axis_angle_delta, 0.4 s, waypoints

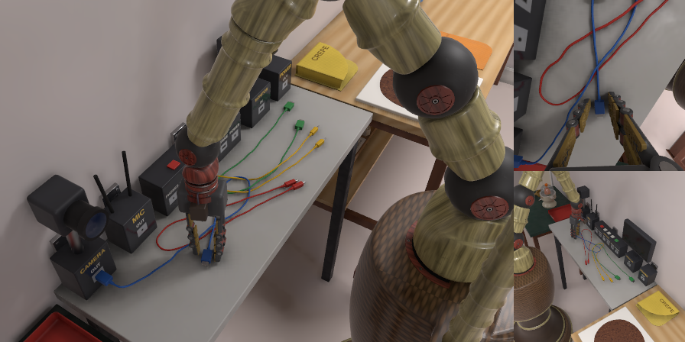R 488 191 24, -4 8 -100, -91 -42 1, 37. Base. Camera 49 683 910, 38 -60 -71, -85 -53 0

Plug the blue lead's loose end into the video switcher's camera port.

position: -0.1 0.0 0.0; rotation: -0.75 -0.20 -0.62 0.3; gripper: 0.0
base: 0.0 0.0 0.0
